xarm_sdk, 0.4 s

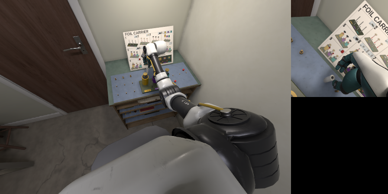R 636 -321 112, 0 1 -100, 99 11 0, 28, tips 15 25 125, 24 68 125, 6 68 126, -10 40 66, -22 39 60. Base. Camera 60 -33 672, 47 -22 -86, -42 -91 0
arm.set_servo_cartesian([636.4, -321.3, 112.2, -179.8, -0.6, 96.0])
arm.set_gripper_position(250)
arm.move_thumb(14.8, 24.9, 124.6)
arm.move_index(23.6, 67.9, 125.3)
arm.move_middle(6.5, 68.1, 125.5)
arm.move_ring(-10.1, 40.1, 66.1)
arm.move_little(-21.5, 38.8, 59.7)
base.move(0.0, 0.0, 0.0)

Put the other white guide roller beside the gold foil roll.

arm.set_servo_cartesian([637.1, -321.6, 96.2, -180.0, 0.0, 94.5])
arm.move_thumb(14.7, 24.9, 124.6)
arm.move_ring(-10.1, 40.2, 66.1)
arm.move_little(-21.3, 38.7, 59.7)
